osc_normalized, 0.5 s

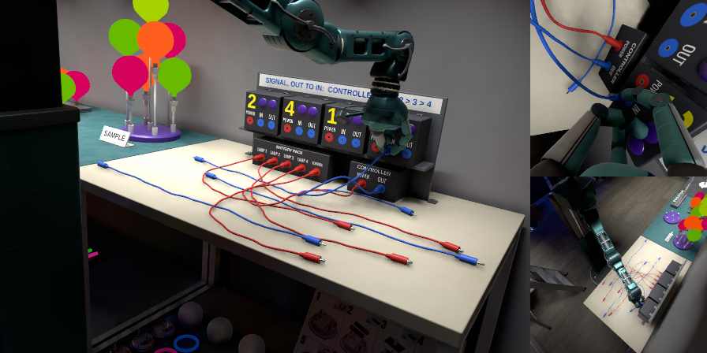R 662 -230 131, 53 -1 -85, 84 -3 53, 21, tips 0 30 107, 12 7 150, -11 6 150. Base. Camera -372 -567 367, 80 52 -29, 56 -82 8

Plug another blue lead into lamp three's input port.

[0.011, -0.002, -0.001, 0.000, 0.000, 0.000, 0.72, 0.000, 0.000, 0.000, 0.000, 0.000, 0.000, 0.000, 0.000, 0.000, 0.000, 0.000, 0.000]
